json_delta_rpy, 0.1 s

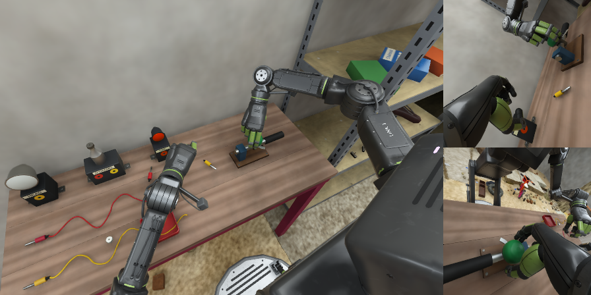R 499 -182 101, 0 -1 -100, -68 73 -1, 63, tips 15 8 124, 24 86 126, 6 86 125, -10 40 64, -21 39 59. L 530 87 128, 61 -17 -77, -43 75 -51, 16, tips 17 -25 107, 17 -69 108, 6 -43 75, -10 -40 66, -21 -39 59. Base. Camera 108 217 737, 51 -33 -79, -51 -86 2

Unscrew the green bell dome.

{"right": {"position": {"x": 0.1, "y": -0.7, "z": -0.4}, "rotation": {"roll": -0.1, "pitch": 0.0, "yaw": -12.0}}, "left": {"position": {"x": -0.1, "y": -0.3, "z": 0.1}}}
